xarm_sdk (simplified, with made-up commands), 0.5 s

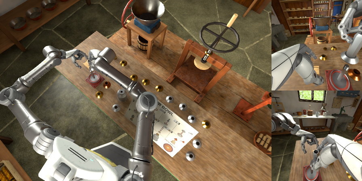R 604 350 224, -35 36 -86, 71 70 0, 6, tips 17 34 122, 18 66 124, 7 48 70, -11 46 63. L 631 454 132, 0 -50 -86, -100 0 0, 47, tips 12 -7 134, 16 -94 135, 6 -47 80, -11 -43 71. Base. Camera 173 -191 1155, 37 18 -91, 43 -90 0
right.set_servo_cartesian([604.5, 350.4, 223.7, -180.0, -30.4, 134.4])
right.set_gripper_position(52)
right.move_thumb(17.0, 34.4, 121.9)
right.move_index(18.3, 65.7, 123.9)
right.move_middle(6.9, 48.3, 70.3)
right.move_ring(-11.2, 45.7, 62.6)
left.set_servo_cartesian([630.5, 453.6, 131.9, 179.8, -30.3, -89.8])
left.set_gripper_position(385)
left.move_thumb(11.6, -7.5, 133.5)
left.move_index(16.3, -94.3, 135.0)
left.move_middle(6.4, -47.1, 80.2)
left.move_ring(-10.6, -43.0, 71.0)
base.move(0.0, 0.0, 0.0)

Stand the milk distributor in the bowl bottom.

right.set_servo_cartesian([591.4, 364.2, 206.2, -179.8, -31.5, 133.9])
right.set_gripper_position(0)
right.move_thumb(19.1, 59.4, 110.9)
right.move_index(22.9, 42.1, 110.2)
right.move_middle(6.9, 48.2, 69.1)
right.move_ring(-11.2, 46.7, 60.4)
left.set_servo_cartesian([629.9, 453.7, 132.3, 179.8, -30.3, -89.8])
left.set_gripper_position(388)
left.move_thumb(11.6, -7.4, 133.5)
left.move_index(16.3, -94.2, 135.0)
left.move_middle(6.5, -47.1, 80.3)
left.move_ring(-10.6, -43.0, 71.1)
